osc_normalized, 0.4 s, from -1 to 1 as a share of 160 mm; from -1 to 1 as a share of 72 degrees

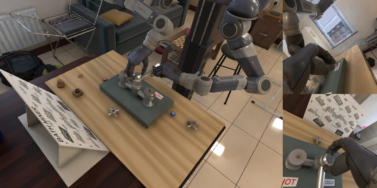R 470 1 175, 1 0 -100, 96 -29 1, 35, tips 14 20 125, 24 70 125, 6 71 125, -10 43 56, -22 42 51. L 345 28 125, 13 -70 -70, -12 69 -71, 0, tips 15 -42 124, 24 -52 125, 6 -50 125, -10 -41 61, -22 -40 55. Base. Camera 938 414 713, -53 -43 -73, -68 72 7

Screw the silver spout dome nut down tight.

[-0.003, -0.002, -0.001, 0.006, 0.002, 0.581, 0.13, 0.001, -0.015, 0.001, 0.001, 0.014, 0.001, 0.000, 0.015, 0.001, 0.001, -0.008, 0.013, -0.004, -0.007, 0.008, 0.000, -0.006, 0.000, 0.000, 0.000, 0.000, 0.99, 0.000, 0.000, 0.000, 0.000, 0.000, 0.000, 0.000, 0.000, 0.000, 0.000, 0.000, 0.000, 0.000, 0.000, 0.000, 0.000, 0.000, 0.000]
